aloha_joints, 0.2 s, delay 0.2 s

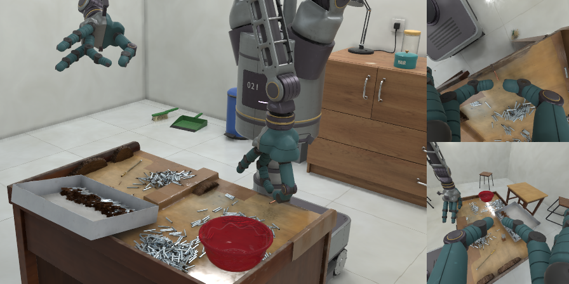R joints 47 37 19 111 57 48 -59, 691 -217 389, 43 82 -38, 89 -45 6, 21, tips 0 -27 232, 37 165 206, 0 23 234, -37 165 206. L joints -15 68 -46 112 73 25 163, 539 320 29, -4 -4 -100, 49 87 -5, 22, tips 0 27 208, 37 -164 206, 0 -23 210, -37 -164 206. Torso joints 171. Camera 1824 1072 757, -74 -57 -35, -62 78 3
[-0.260, 1.191, -0.797, 1.962, 1.282, 0.431, 2.846, 0.11, 0.000, 0.027, 0.208, 0.037, -0.164, 0.206, 0.000, -0.023, 0.210, -0.037, -0.164, 0.206, 0.821, 0.648, 0.337, 1.930, 1.001, 0.838, -1.023, 0.11, 0.000, -0.027, 0.232, 0.037, 0.165, 0.206, 0.000, 0.023, 0.234, -0.037, 0.165, 0.206, 0.171]

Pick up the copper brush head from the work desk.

[-0.228, 1.196, -0.763, 1.955, 1.319, 0.400, 2.801, 0.11, 0.000, 0.027, 0.207, 0.037, -0.164, 0.207, 0.000, -0.023, 0.211, -0.037, -0.164, 0.206, 0.821, 0.649, 0.337, 1.928, 1.000, 0.840, -1.022, 0.11, 0.000, -0.026, 0.232, 0.037, 0.164, 0.206, 0.000, 0.024, 0.234, -0.037, 0.164, 0.206, 0.172]
